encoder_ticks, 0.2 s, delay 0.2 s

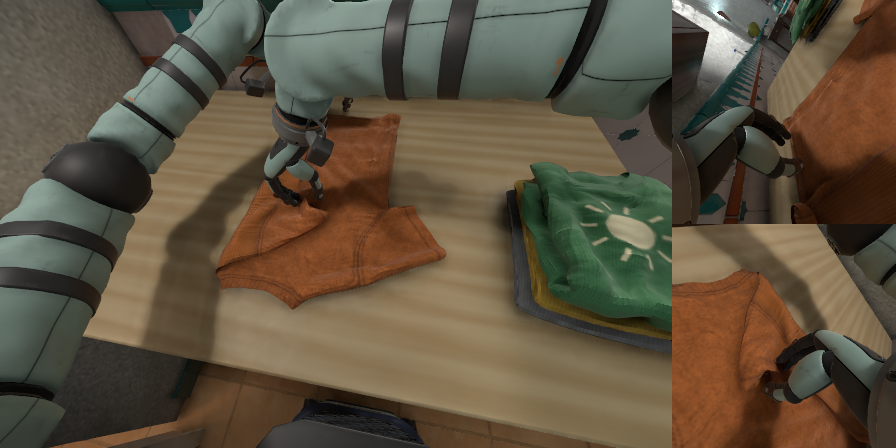R joints 132 25 -90 75 138 -75 3, 528 127 825, 1 -31 -95, -3 95 -31, 30, tips 12 18 104, 18 61 106, 3 60 106. L joints 98 46 -43 57 125 -83 -34, 742 113 848, 23 -14 -96, -14 98 -17, 31, tips 13 -18 105, 18 -61 105, 3 -61 105. Torso joints 63. Base. Head 10 33. Camera 290 18 1125, 53 14 -83, 16 -99 -7
3548,2330,1029,2906,3616,1194,2085,30,12,18,104,18,61,106,3,60,106,3163,2568,1560,2702,3474,1104,1659,31,13,-18,105,18,-61,105,3,-61,105,63,0,0,2048,2161,2424

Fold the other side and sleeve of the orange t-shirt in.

3532,2418,1026,3003,3597,1208,2083,31,12,17,104,18,61,106,3,61,105,3162,2567,1560,2700,3474,1104,1657,31,13,-17,104,17,-61,105,4,-62,105,63,0,0,2048,2161,2424
